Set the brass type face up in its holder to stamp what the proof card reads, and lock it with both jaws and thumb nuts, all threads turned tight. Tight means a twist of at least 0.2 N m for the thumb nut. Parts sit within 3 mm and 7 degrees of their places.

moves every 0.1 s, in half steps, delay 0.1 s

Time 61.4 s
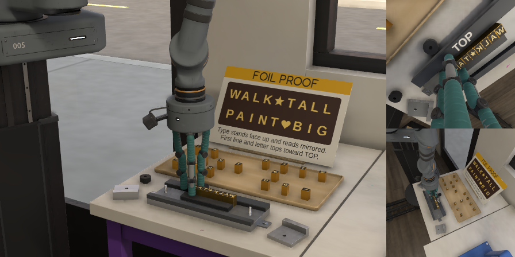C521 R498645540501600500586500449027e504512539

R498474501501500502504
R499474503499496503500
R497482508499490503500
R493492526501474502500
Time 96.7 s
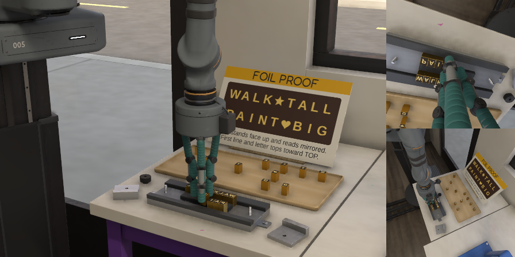C521 R503643525500600500413500451020e497509526

R504510498
R502506499499500498500
R502504499
hold
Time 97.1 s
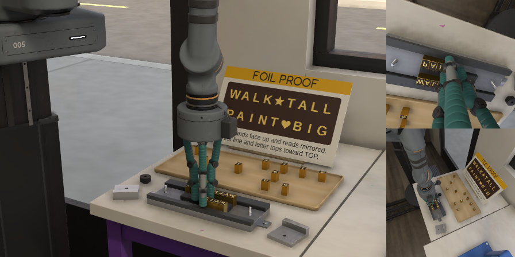C521 R504645525500600500413500450020e498511526

hold
R500500500500500500510
R500500500500500500506
hold
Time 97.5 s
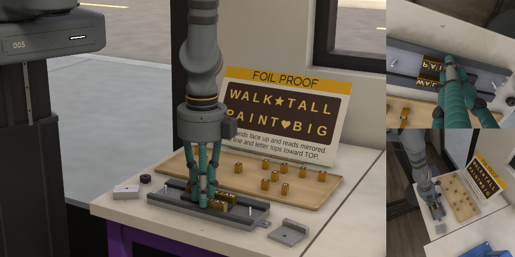C521 R504645525500600500413500450024e498512526

hold
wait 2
R500486500
R500474500500500500503
R502474504
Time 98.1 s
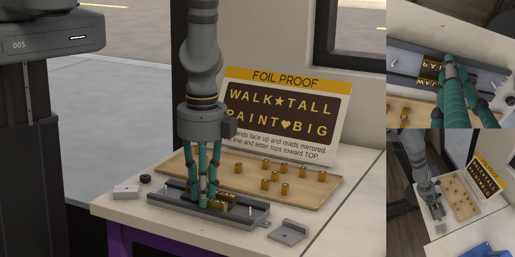C521 R504644525500600500413500450027e498511526

R508484507
R529492522
R553498539499498498500
R576500559
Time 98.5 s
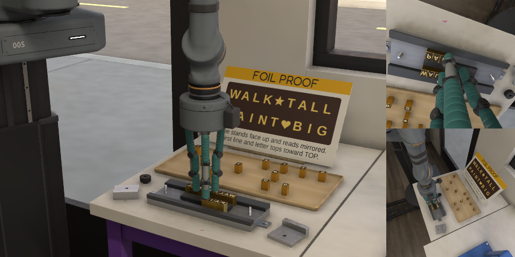C521 R507640527500600500413500450030e498507529

R591500571499496498500
R598498576501496497500
R600498576501496497500
R600500576499496498500
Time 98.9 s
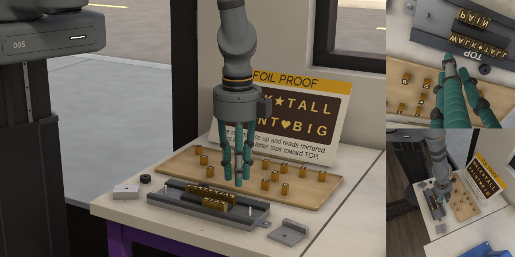C521 R526640542502600500415501448030e504510543

R600500576499496498500
R598500576501496497500
R596500573501496497500
R581504560
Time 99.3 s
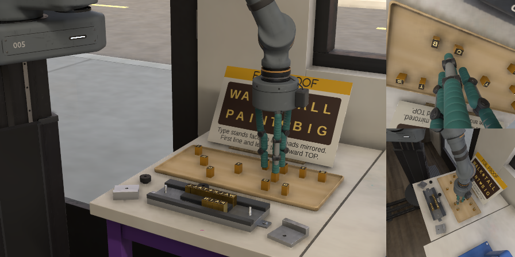C521 R547640558501600500416501446030e510519557

R563510547499498498500
R540514527
R519512511
R507506501
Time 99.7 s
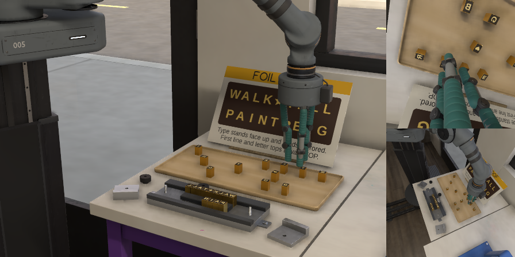C521 R561642569501600500417500444030e513533566

hold
hold
hold
hold
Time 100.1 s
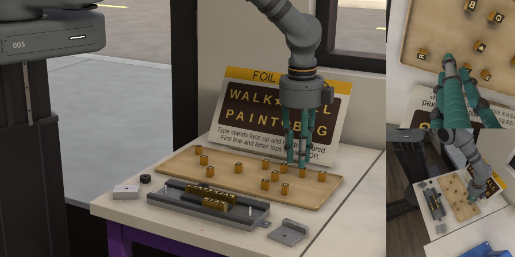C521 R562643569502600500417501444030e513534566

R503510501
R504518503
R504522503
R502522499500500500487
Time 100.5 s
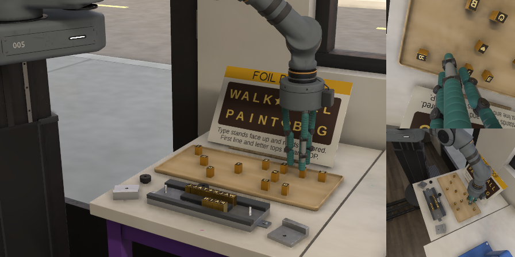C521 R562645570502600500417501444030e513537566

R500514500
R502506499
hold
R500502500
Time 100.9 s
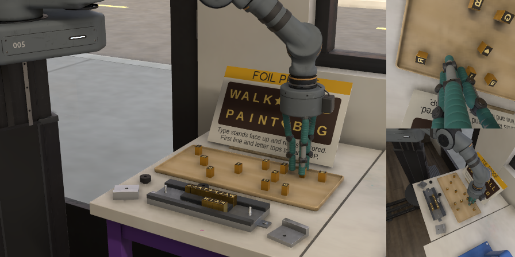C521 R562648570502600500417501444021e512540567

hold
R500502500500500500494
hold
hold
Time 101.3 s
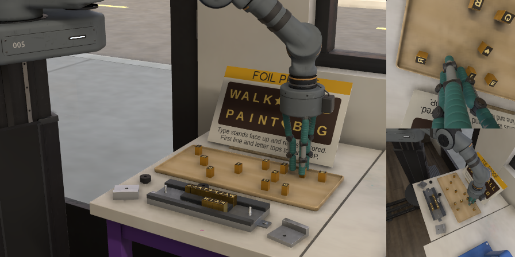C521 R562648570502600500417502444020e512540567

R500484500
R500466500
R496450497
R488448495500500500500
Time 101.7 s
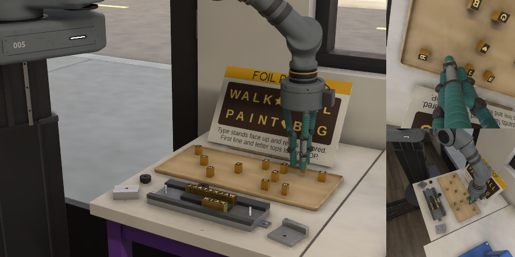C521 R562643570502600500417502444020e513536566

R471466481
R448490468
R424500450501504502500
R408500441499504503500
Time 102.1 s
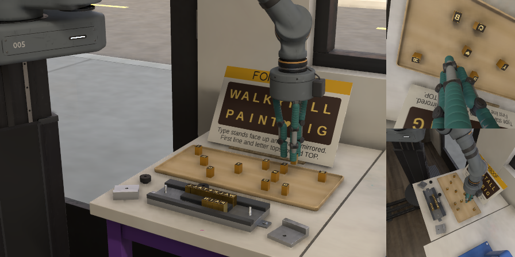C521 R554637564503600500417502444020e511522563

R399500436499504503500
R397502435499504503500
R397502435500504504500
R397502435500504504500
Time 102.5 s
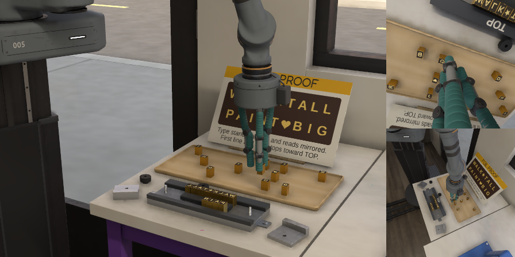C521 R532637550503600499415502447020e506510552

R398502434499504503500
R401500435501504502500e456486434
R405500440501504502500e432494435
R413502445e428500444
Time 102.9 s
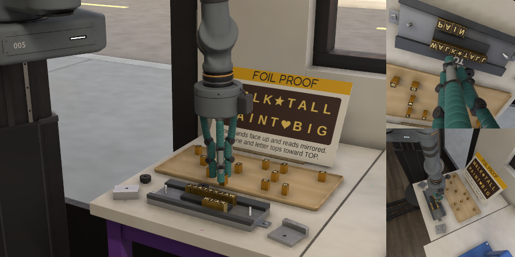C521 R511637536502600499414501450020e499505539

R436510460501502502500e451508460
R465520475e480518472
R491522487e497520486
R504516494e504514496
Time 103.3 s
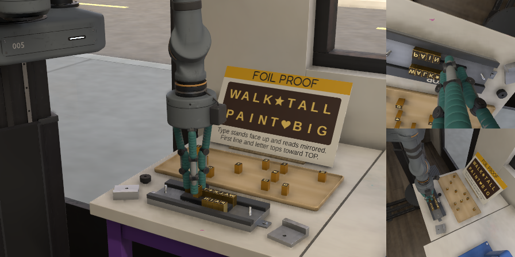C521 R500640528502600499413501451020e487507529

R504508496
hold
hold
hold
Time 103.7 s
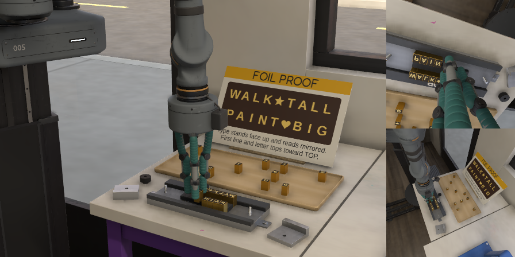C521 R500641527501600499413501451020e488509528

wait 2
R500502500
R503506501499502498500
R504510500
R503510496
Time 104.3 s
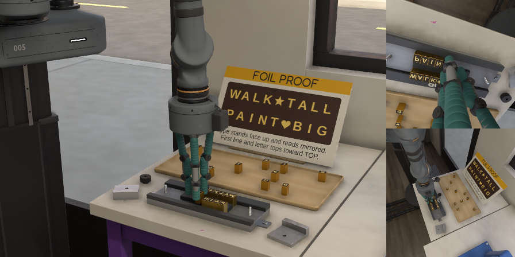C521 R501642527502600499413501451020e487510529

R503510496
R504510498
R504508498
R502504499
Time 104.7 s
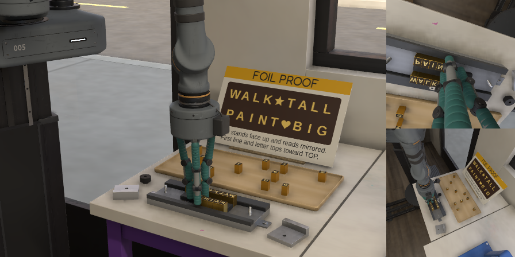C521 R501645526502600499413501451020e487512528

R502502499
hold
hold
R500502500500500500510
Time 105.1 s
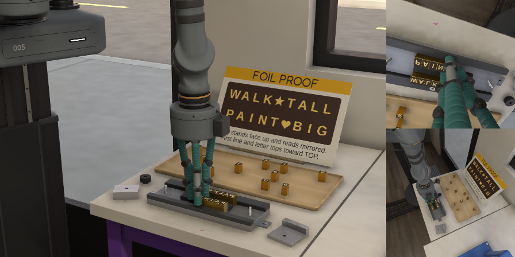C521 R501645526502600499413501451020e487513528

R500502500500500500506
hold
hold
R500500500
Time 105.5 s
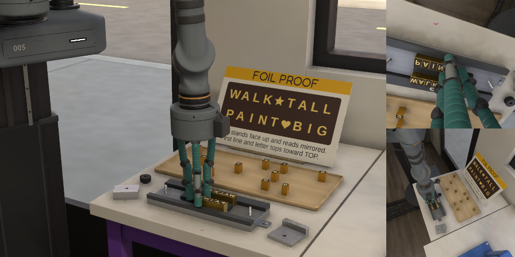C521 R502645526502600499413501451027e487513528

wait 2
R500486500
R500472500500500500505
R501474502500496500500
R505486506501490502500
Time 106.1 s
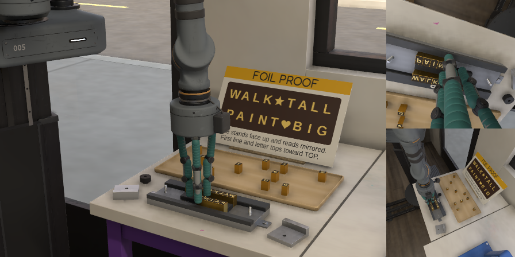C521 R502642526502600499413501451027e487510528

R522494518499472503500
R537498531499454503500
R538500532499452503500
R532500529498458501500
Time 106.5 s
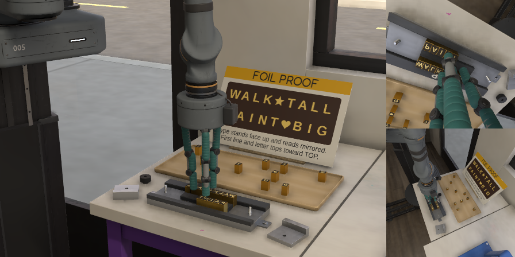C521 R506640530501600499425501434031e494507531

R529500523500462500500
R530498521500464500500
R531500523500464500500e537498526
R532500524498462501500e529502532
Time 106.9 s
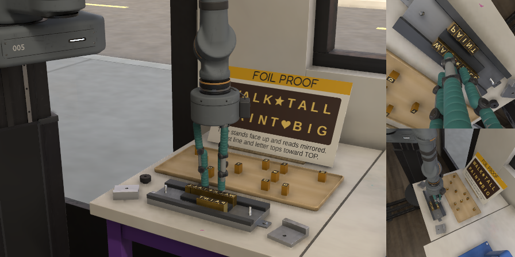C521 R512640536501600500448500415032e502507537

R532498529499458503500e519504538
R535496525501460502500
R534498523502458499500
R533502526500454500500
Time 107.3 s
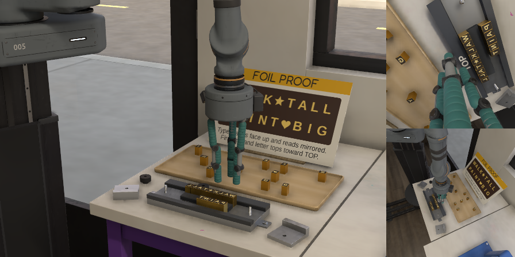C521 R519640542500600500475500403031e506508544

R548500543500436500500
R565498559500414500500
R574498564499402498500
R573500562499404498500
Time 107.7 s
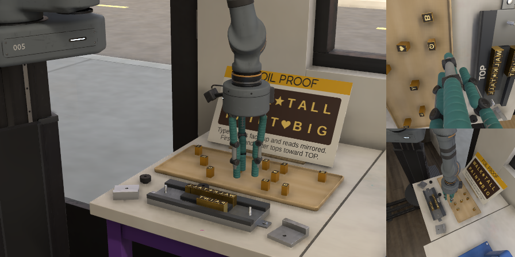C521 R530640551500600500525500403032e508511552

R562506554500418500500
R547510541500436500500
R529512523501460497500
R514512511501482497500
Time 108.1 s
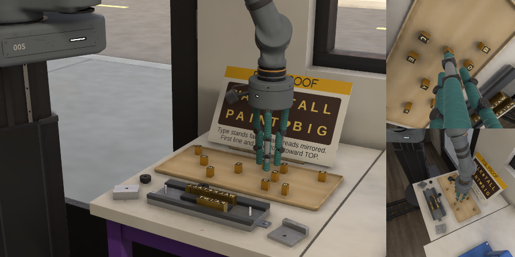C521 R543641563499600500577501436031e510518561

R504508503
hold
hold
R500508500
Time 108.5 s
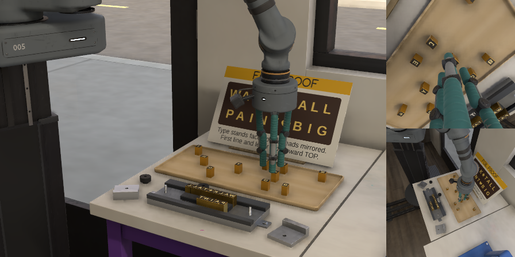C521 R545643564500600500582500442032e511520562

R500518500500502500500
R503522501
R502522499500500500485
R500514500
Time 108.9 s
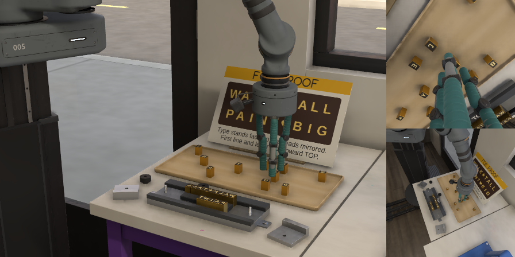C521 R545646564500600500581500442032e511523562

hold
R500500500
hold
hold
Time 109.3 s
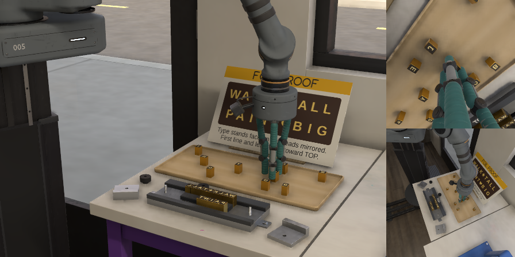C521 R545648564500600500581500442021e511525562

R500482500
R499464498500500500506
R496454497
R490454494
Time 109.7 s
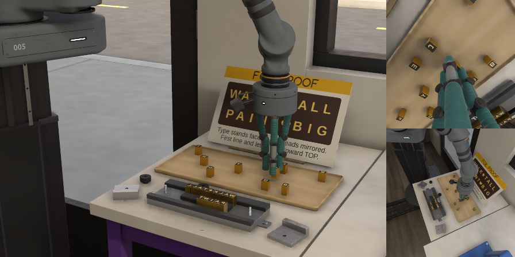C521 R545644564500600500581500442020e511521562

R473470482
R453490468500498500500
R430500452500496500500
R414502440501496502500
